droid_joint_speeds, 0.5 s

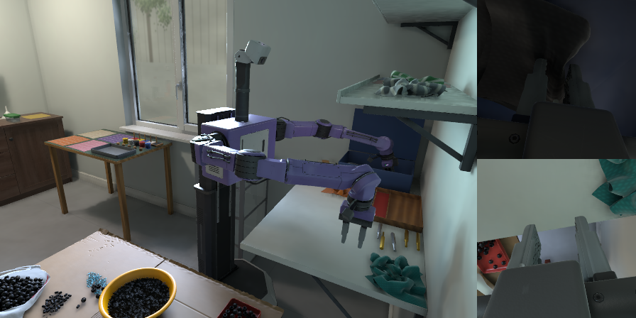R joints 97 17 79 54 -47 -105 -34, 644 -137 111, 0 0 -100, 98 20 0, 39. L joints 85 70 81 46 -70 -68 4, 543 722 36, 29 24 -93, 16 -97 -20, 22. Torso joints 692. Base. Camera 887 -968 651, -62 71 -33, 75 67 2

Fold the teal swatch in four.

[0.00, 0.00, 0.00, 0.00, 0.00, 0.00, 0.00, 0.59, 0.01, 0.05, 0.05, 0.06, 0.23, -0.06, -0.01, 0.72, 0.000, 0.000, 0.000, 0.000]
